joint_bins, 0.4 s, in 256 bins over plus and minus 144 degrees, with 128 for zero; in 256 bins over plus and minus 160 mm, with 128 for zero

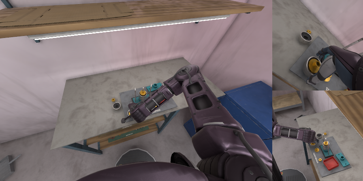R joints 84 21 -130 123 21 -73 118, 394 -14 945, 0 0 -100, 98 18 0, 72, tips 12 -4 104, 21 81 105, 5 81 105, -8 34 50, -18 33 45. Torso joints 807. Base. Head -7 52. Camera 126 -11 1522, 62 -7 -78, -12 -99 0

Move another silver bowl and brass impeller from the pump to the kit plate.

138 130 132 136 139 126 126 214 128 129 128 128 127 128 128 128 128 128 128 130 128 127 131 128 128 128 128 128 128
